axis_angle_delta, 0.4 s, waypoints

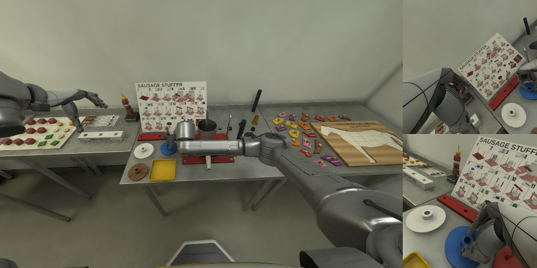R 622 151 52, -9 33 -94, 97 26 0, 11, tips 15 31 134, 17 68 135, 7 49 68, -11 46 60. L 556 380 314, 17 -5 -98, -95 25 -17, 104, tips 9 10 133, 25 -112 135, 6 -113 135, -11 -113 131. Base. Head -3 46. Camera 136 -1 637, 69 -4 -72, -5 -100 0

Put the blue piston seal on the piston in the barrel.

right position: -0.1 0.0 15.0; rotation: -0.35 0.66 0.67 0.2; gripper: 0.0; thumb: 0.1 1.4 -0.4; index: 0.2 -1.3 -0.4; middle: 0.0 0.0 0.0; ring: 0.0 0.0 0.0
left position: 0.0 0.0 0.0; rotation: 0.82 -0.56 0.13 0.1
base: 0.0 0.0 0.0
